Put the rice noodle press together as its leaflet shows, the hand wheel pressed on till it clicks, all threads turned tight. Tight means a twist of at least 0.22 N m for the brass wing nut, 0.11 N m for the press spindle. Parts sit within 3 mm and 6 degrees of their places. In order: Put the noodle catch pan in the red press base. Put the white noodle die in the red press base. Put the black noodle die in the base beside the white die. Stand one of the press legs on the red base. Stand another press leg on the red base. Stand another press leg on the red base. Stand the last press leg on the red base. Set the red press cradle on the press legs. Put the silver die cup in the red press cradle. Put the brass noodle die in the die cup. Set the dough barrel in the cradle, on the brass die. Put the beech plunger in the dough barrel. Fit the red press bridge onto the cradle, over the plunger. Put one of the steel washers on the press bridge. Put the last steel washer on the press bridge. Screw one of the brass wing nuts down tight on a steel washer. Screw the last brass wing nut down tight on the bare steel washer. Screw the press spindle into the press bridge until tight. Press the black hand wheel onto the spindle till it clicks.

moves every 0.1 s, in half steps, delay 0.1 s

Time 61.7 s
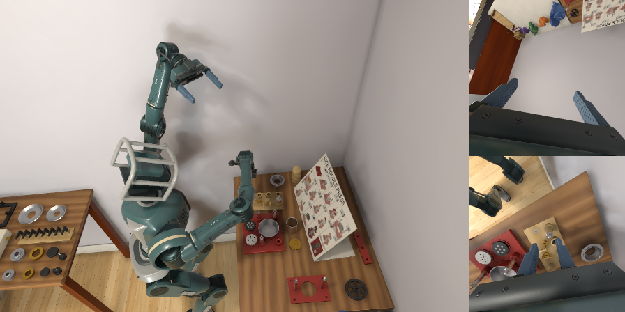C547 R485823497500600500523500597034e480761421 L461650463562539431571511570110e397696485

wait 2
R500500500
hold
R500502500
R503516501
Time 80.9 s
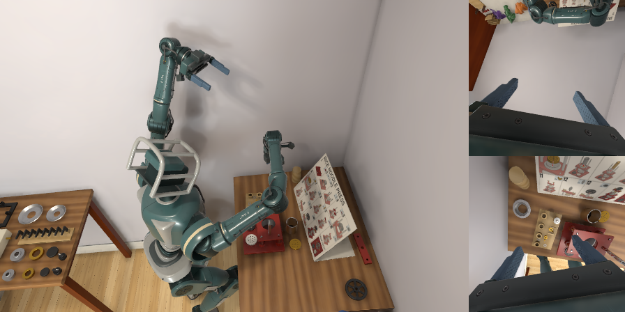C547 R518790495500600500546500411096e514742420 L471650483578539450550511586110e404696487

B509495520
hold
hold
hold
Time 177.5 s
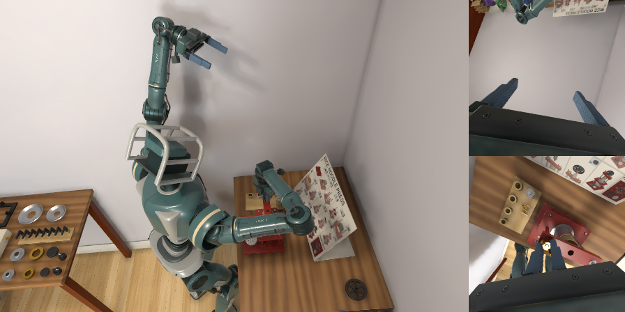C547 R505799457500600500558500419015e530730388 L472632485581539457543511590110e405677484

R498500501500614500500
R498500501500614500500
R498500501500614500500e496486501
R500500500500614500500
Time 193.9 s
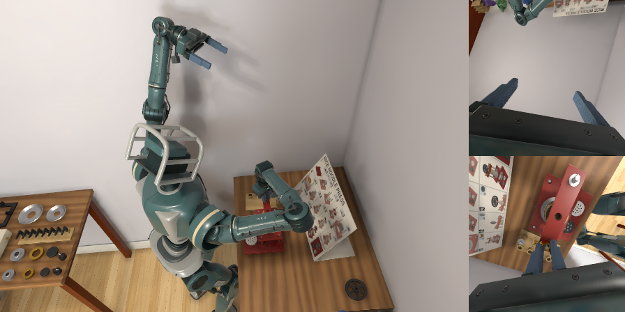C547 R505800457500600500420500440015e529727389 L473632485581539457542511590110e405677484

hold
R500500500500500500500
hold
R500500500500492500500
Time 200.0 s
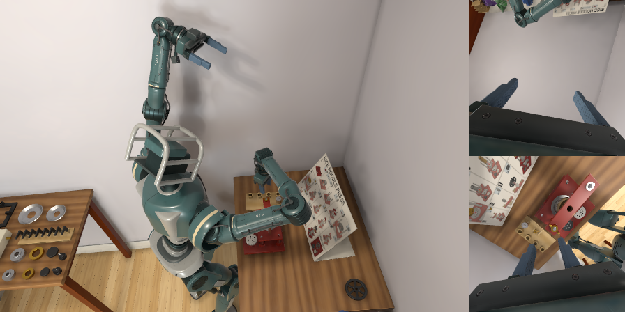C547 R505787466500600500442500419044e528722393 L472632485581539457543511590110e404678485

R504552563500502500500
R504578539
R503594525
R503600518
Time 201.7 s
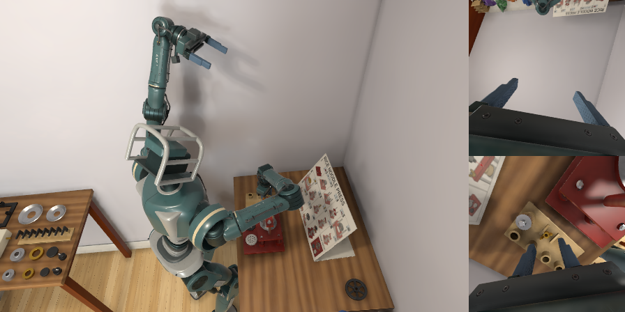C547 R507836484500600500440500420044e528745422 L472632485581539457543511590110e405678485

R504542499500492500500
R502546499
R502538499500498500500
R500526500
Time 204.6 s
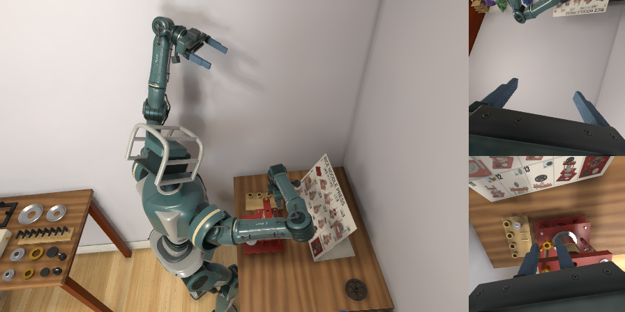C547 R518802454500600501515501401032e530732380 L472632485581539457543511590110e405678485

R464456420498464501500e476502419
R456460422498464501500e474506424
R458468428498468501500e473510433
R465480441498472501500e477518445
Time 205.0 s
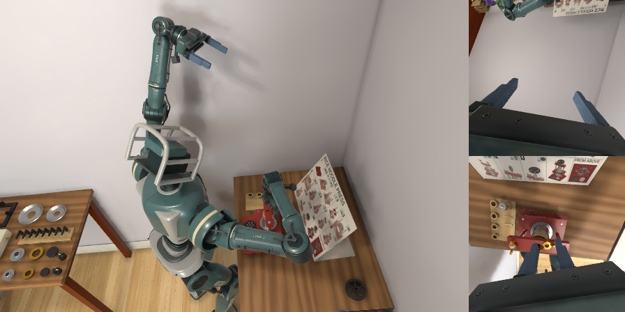C547 R511793437500600501541501409032e525733363 L472632485581539457543511590110e405677484

R480498465498484501500
R491512486
R497512497
R500504500500500500500
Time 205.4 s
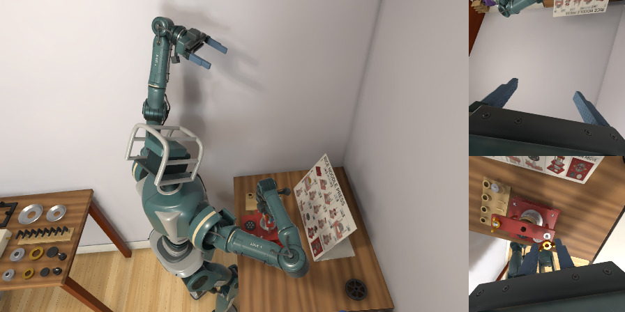C547 R506791428500600500552500415032e522736355 L472632485581539457543511590110e405677485

R500500500
hold
hold
R503506501
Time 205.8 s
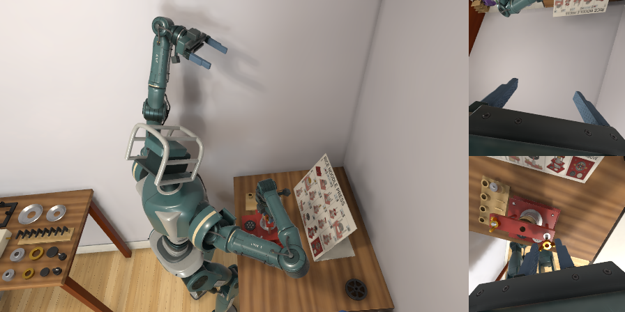C547 R506792428500600500552500415032e522736355 L472632485581539457543511590110e405677485

R505512502
R505514502
R503514501
R500514500
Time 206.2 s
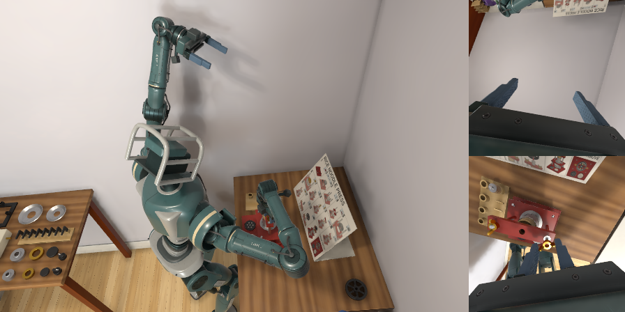C547 R506794428500600500552500415032e522737355 L472632485581539457542511590110e405677485

R500516500
R500516500
R500514500
R500508500
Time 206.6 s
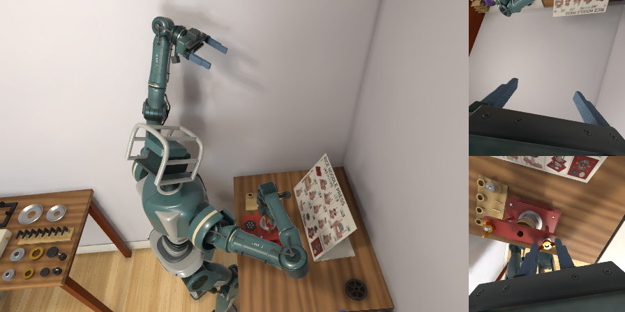C547 R506797428500600500552500415032e522738355 L472632485581539457542511590110e405677485

R498504501
hold
hold
R500504500500544500500
R500504500500588500500
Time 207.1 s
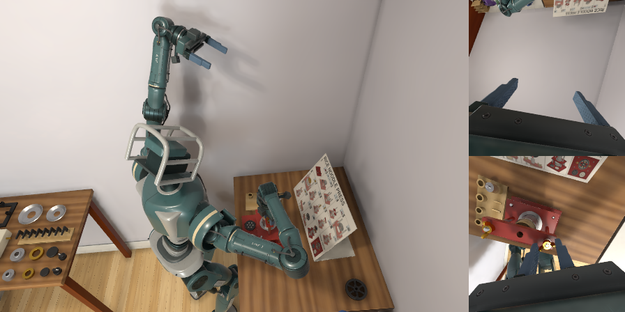C547 R506798429500600500550500413032e522738355 L472632485581539457543511590110e405677485

R500504500500608500500e500494500
R500504500501612502500
R498504501501612502500
R498504501502612499500
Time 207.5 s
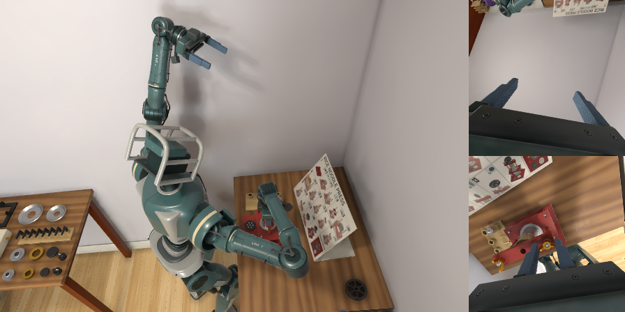C547 R506798428500600500475500403032e522737355 L472632485581539457543511590110e405678485

R498504501502610499500e500496500
R499504503503604501500
R501504502503568501500
hold
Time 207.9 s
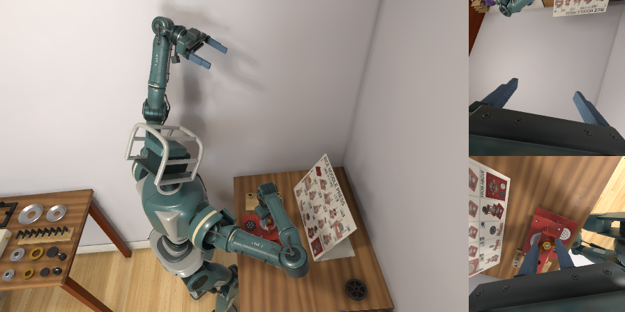C547 R506798428500600500416500446032e522737355 L472632485581539457543511590110e405677484

hold
hold
R501504502500500500510
hold
hold
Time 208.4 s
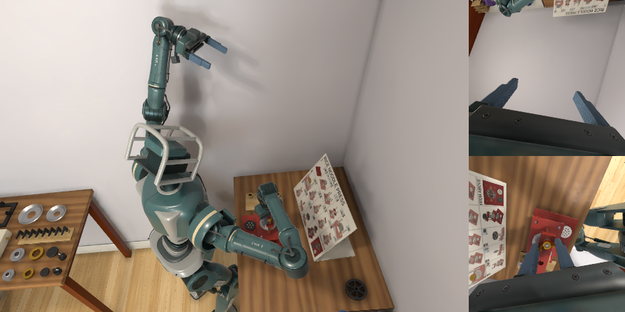C547 R506798428500600500413500450033e522737355 L472632485581539457543511590110e405677484

hold
R498498501500478500500
R498500501500436500500
R500500500500404500500e499500498
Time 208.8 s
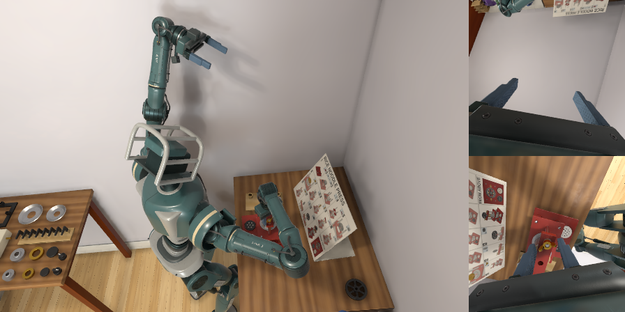C547 R506798428500600500416500445042e522737355 L472632485581539457542511590110e405677484

R500502500500394500500
R500500500500394500500
R500500500499394498500
R502500499499392498500e499498503
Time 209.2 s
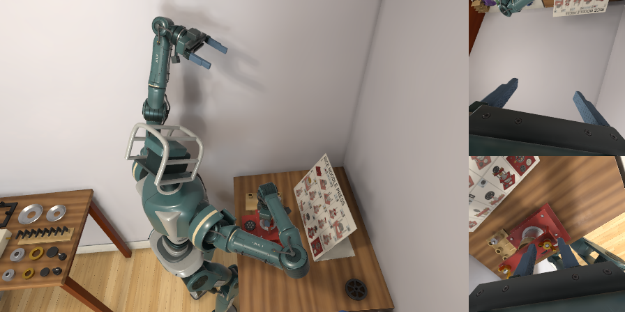C547 R506798429500600500474500403042e522738355 L472632485581539457543511590110e405677484

R500502500500392500500
R500500500500392500500
R500500500500394500500
R500500500500394500500e499498503
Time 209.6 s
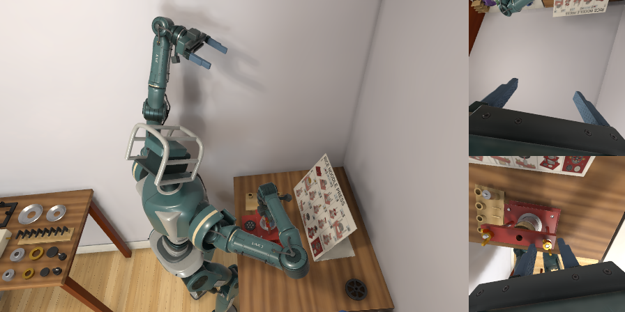C547 R506798429500600500550500414042e522738355 L472632485581539457542511590110e405677485

R500502500499392498500
R500502500499392498500
R500502500498392501500
R500500500498394501500e501496502
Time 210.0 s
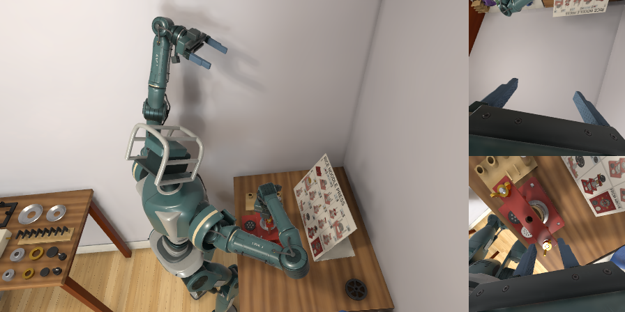C547 R506799429500600500597500475042e522739355 L472632485581539457543511590110e404678485

R500500500500394500500
R500500500500392500500
R500502500500392500500
R502500499500392500500
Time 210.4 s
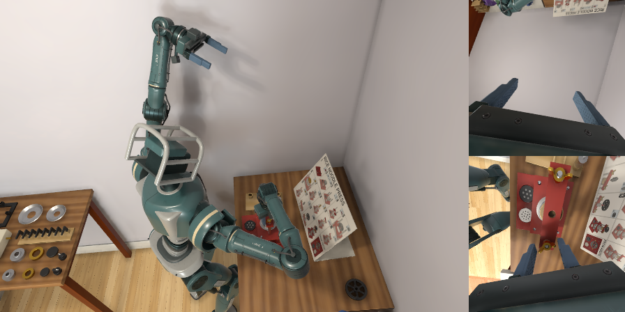C547 R506799429500600500586500550042e523739355 L472632485581539457542511590110e405677485

R499500498499392498500e499500498
R500500500499394498500
R500500500500394500500
R500502500498392501500e501500502
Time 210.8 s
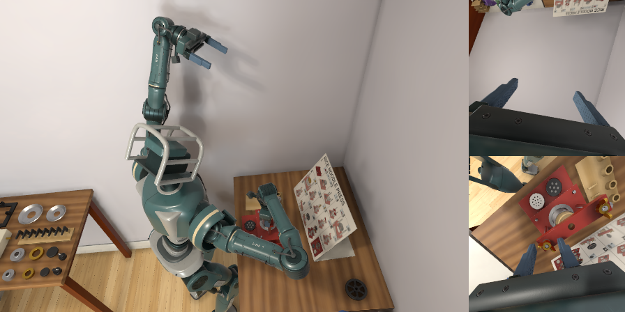C547 R506799428501600500525499597042e523740355 L472632485581539457543511590110e405677484

R500502500498392501500
R500500500500416500500
R500500500500458500500
hold
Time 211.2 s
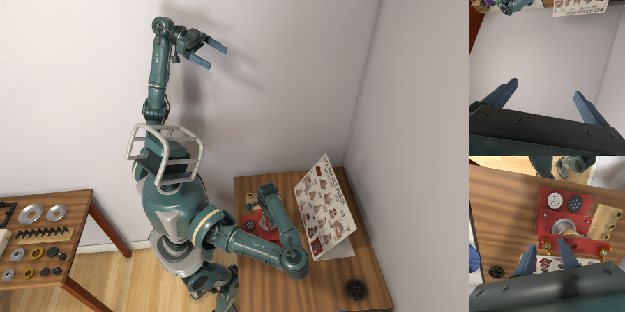C547 R506799428500600500455500589042e523740355 L472632485581539457542511590110e405677484

hold
R500500500500502500460
R500500500500502500460
R500500500500500500460
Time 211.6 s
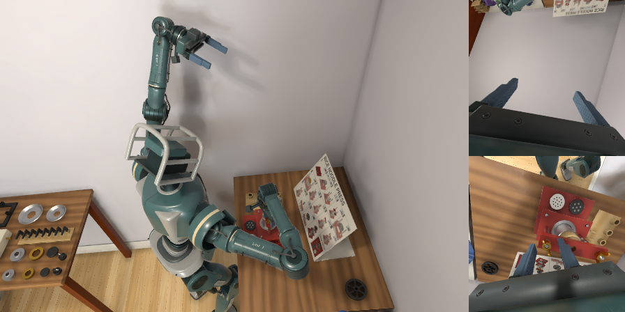C547 R506799428500600500450500587042e523740355 L472632485581539457542511590110e405677484

R500500500500500500467
hold
hold
hold
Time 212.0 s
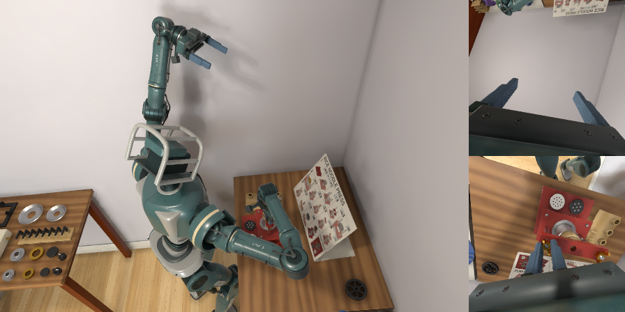C547 R506799428500600500451500587016e523740355 L472632485581539457543511590110e405677484

hold
R500500500500524500500
R500500500500566500500
R500500500500596500500e500496500
R500500500502606499500
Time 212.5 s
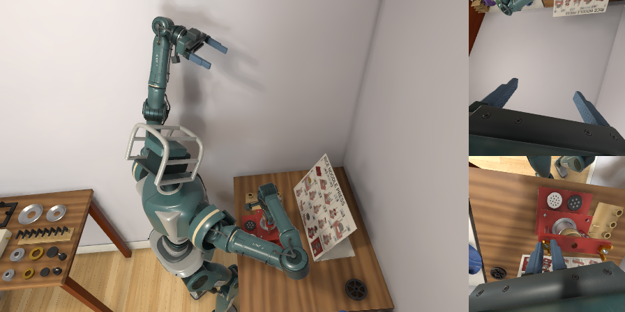C547 R506799428500600500470500596016e523740355 L472632485581539457542511590110e405677484

R500500500502606499500
R500500500503606501500e496494501
R500500500503608501500
R501500502502608499500
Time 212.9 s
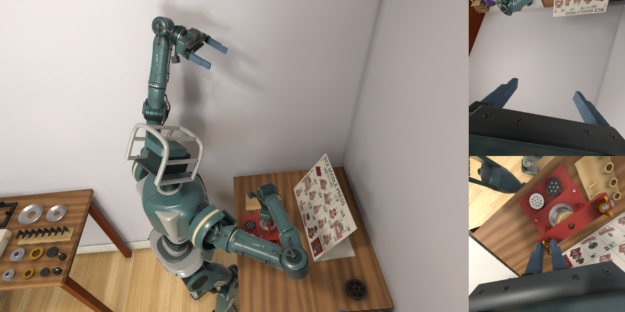C547 R506799428500600500545500589016e523739355 L472632485581539457543511590110e405677485

R501500502500608500500
R501500502502608499500
R501500502502608499500e499498498
R500500500502608499500
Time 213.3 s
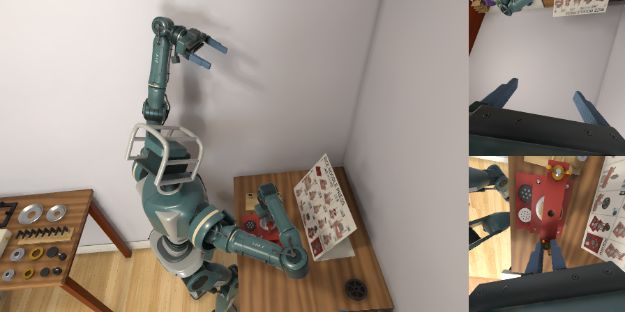C547 R506799428500600500592500540016e523739355 L472632485581539457543511590110e405677485

R501500502502608499500
R501500502502608499500e499494503
R501500502500608500500
R501500502500608500500
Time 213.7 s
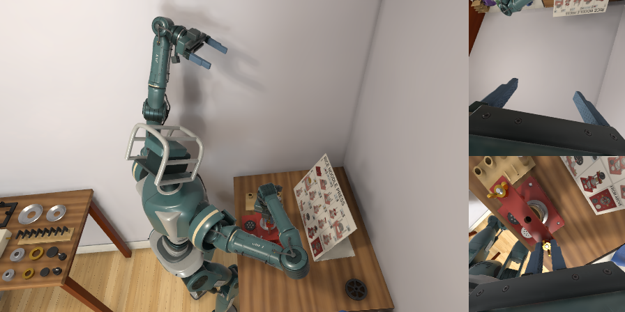C547 R506799428500600500593500463016e522739355 L472632485581539457543511590110e405677485

R501500502502608499500
R501500502502608499500e499496498
R500500500502606499500
R501500502503606501500
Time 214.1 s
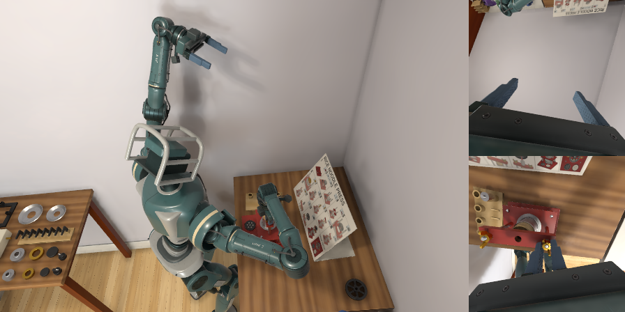C547 R506799428500600500530500405016e523738355 L472632485581539457543511590110e405678485

R501500502503608501500e497494499
R500500500500608500500
R500500500500608500500
R500500500502608499500
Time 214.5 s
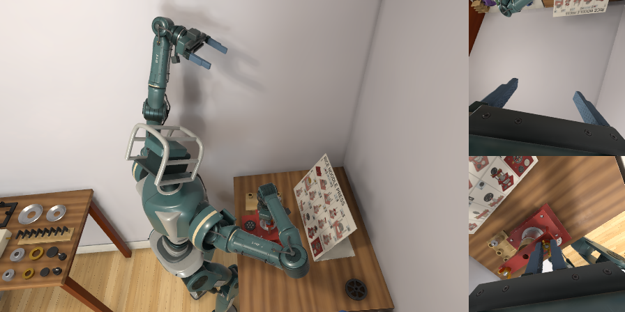C547 R506799428500600500454500411016e522737355 L472632485581539457543511590110e405678485

R500500500502584499500
R500500500500542500500
R500500500500512500500
hold
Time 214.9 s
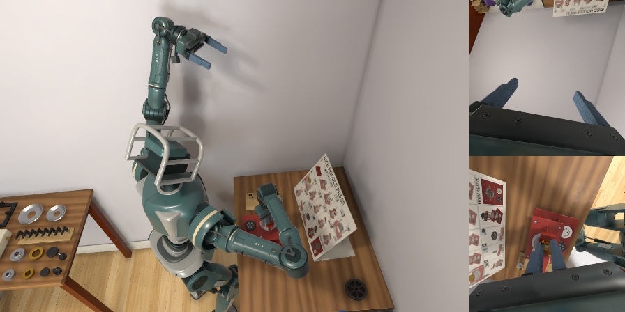C547 R506799428500600500413500451016e522738355 L472632485581539457543511590110e405678485

hold
R500500500500500500522
hold
hold
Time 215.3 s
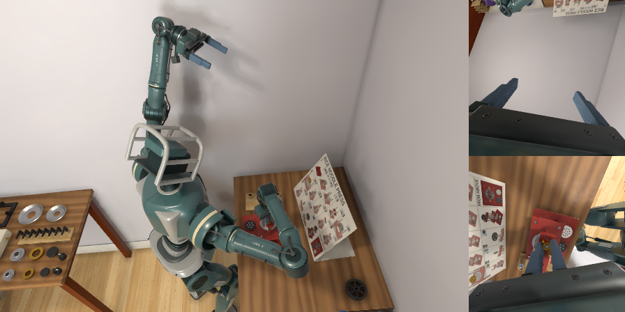C547 R506799428500600500413500452020e522738355 L472632485581539457543511590110e405678485

hold
hold
hold
R500500500500474500500
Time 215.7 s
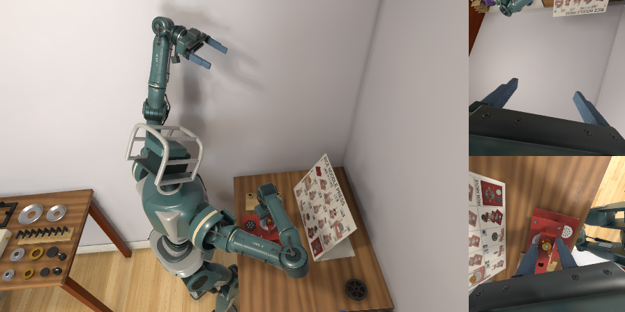C547 R506799428500600500413500452038e522738355 L472632485581539457543511590110e405678485

R500500500500430500500e499496496
R500500500500400500500
R500500500500388500500
R500500500498386501500
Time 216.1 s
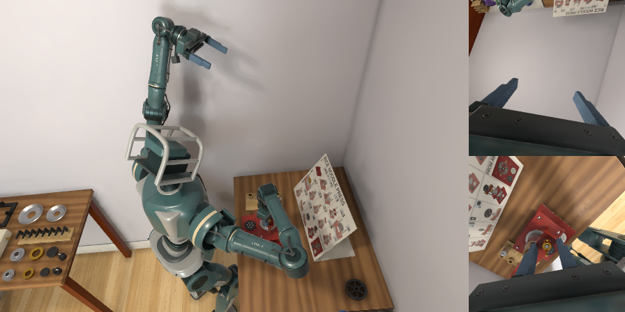C547 R506799429500600501449500414038e522738355 L472632485581539457543511590110e405678485

R502500499499386498500e499496503
R500500500499386498500
R500500500500386500500
R500500500498386501500
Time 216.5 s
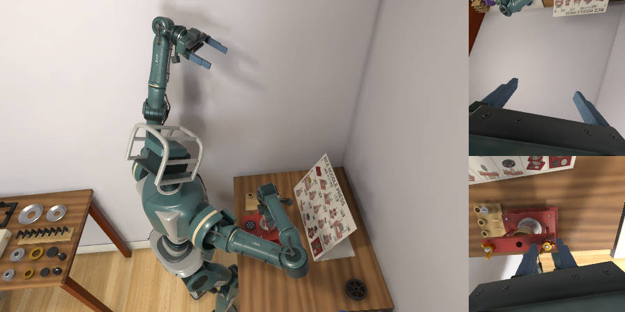C547 R506799428500600500530500404038e522738355 L472632485581539457542511590110e405677485

R500500500500386500500
R500500500500386500500e499500498
R500500500500386500500
R500500500499386498500
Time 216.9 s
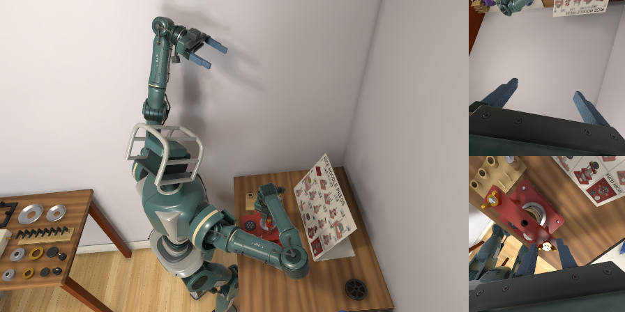C547 R506799428500600500591500458038e522739355 L472632485581539457543511590110e405677485

R500500500499386498500
R500500500500386500500e498496501
R500500500498386501500
R500500500500388500500
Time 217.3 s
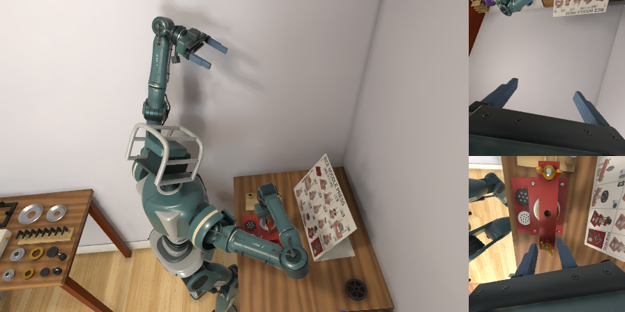C547 R506799428500600500592500539038e522739355 L472632485581539457543511590110e405677485

R500500500500388500500
R500500500500386500500
R500500500497386499500e503500501
R500500500497386499500
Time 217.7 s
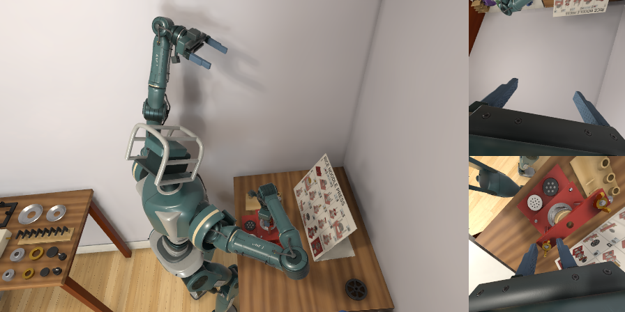C547 R506799428500600501534500594038e523740355 L472632485581539457543511590110e405677485

R500500500500386500500
R500500500500386500500e498498501
R500500500500386500500
R500500500498386501500
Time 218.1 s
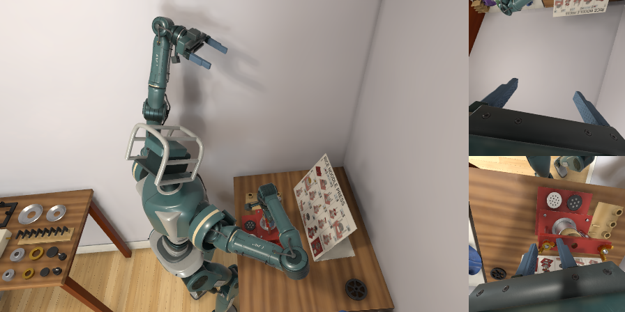C547 R506799428500600500453500588038e523740355 L472632485581539457543511590110e405677485

R500500500497386499500
R500500500499386498500e500498500
R500500500500386500500
R500500500500412500500
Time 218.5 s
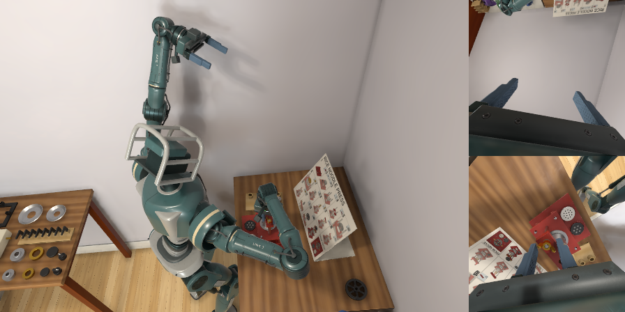C547 R506799429500600500403500525038e523740355 L472632485581539457543511590110e405678485

R500500500500456500500
hold
R500500500
R500500500500500500462
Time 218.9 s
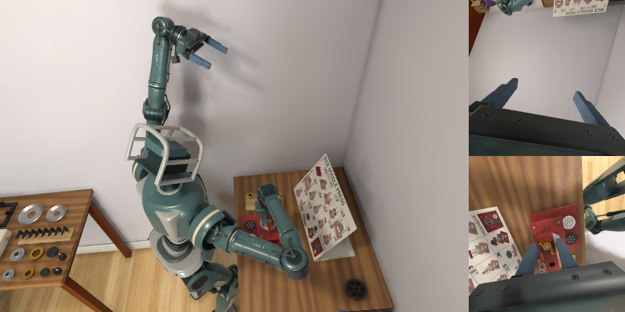C547 R506799429500600500400500495038e523741355 L472632485581539457543511590110e405678485

hold
hold
hold
hold
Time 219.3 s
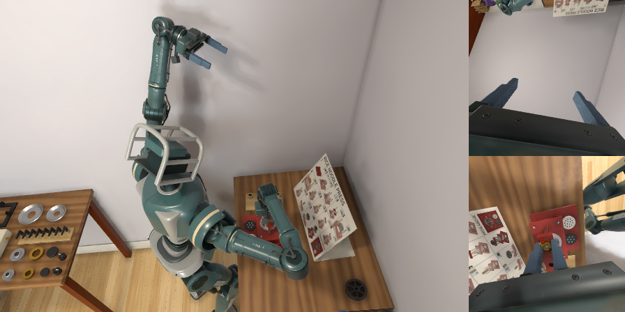C547 R506799428500600500400500494016e523741355 L472632485581539457543511590110e405678485

hold
R500500500500526500500
R500500500500570500500
R500500500500600500500e500494500
